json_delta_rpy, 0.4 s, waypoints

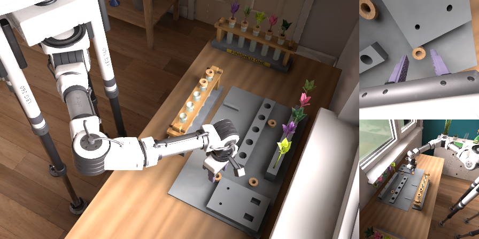R 711 219 831, 0 0 -100, 17 -99 0, 48. Base. Camera 1083 -234 1880, -47 37 -80, 60 80 1

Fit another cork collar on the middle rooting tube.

{"arm": {"position": {"x": 0.3, "y": 0.1, "z": -22.8}, "rotation": {"roll": -0.1, "pitch": 0.0, "yaw": 0.0}, "grip": 0.38}, "base": {"forward": -0.1, "left": 0.0, "turn_left": 0.0}}
